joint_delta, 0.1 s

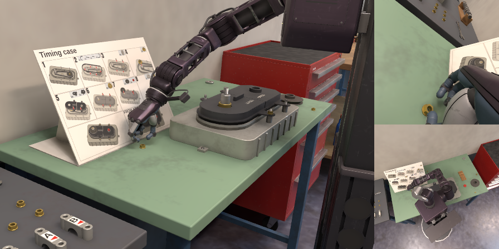R joints 59 21 -101 85 45 -32 24, 457 59 19, 0 0 -100, 52 85 0, 13, tips 14 21 91, 14 57 91, 5 37 62, -8 33 55, -18 32 50. Torso joints 820. Base. Camera 63 1064 455, 24 -91 -33, -96 -28 7

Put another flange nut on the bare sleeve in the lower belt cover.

R495499502497492500504499t499500500i499500500m500500500r500500499l500500500 B500500500
